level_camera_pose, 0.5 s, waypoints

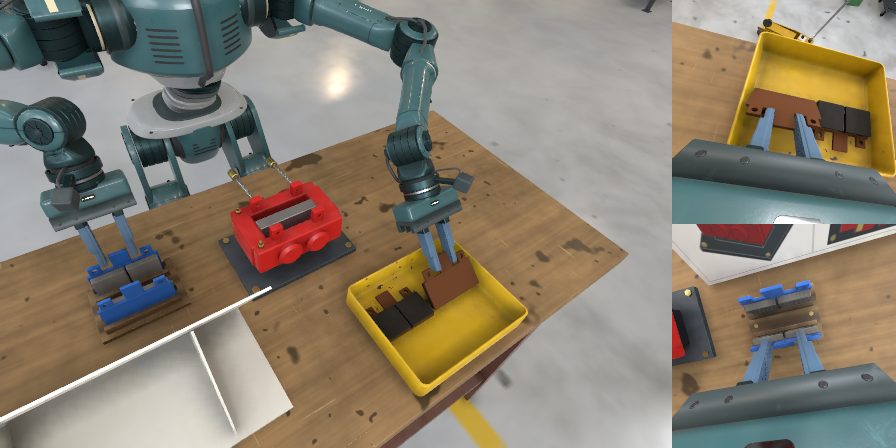R -312 531 394, 20 93 -30, -84 0 -55, 35. L 229 562 431, 37 74 -57, -84 0 -55, 28. Base. Camera 1480, 5 74 67, 100 -7 0
R422633348520593470416500445035 L557640358537574443416500445028 B500500500

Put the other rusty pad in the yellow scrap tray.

R422635348520593470417500444035 L556647360527588461417500444022
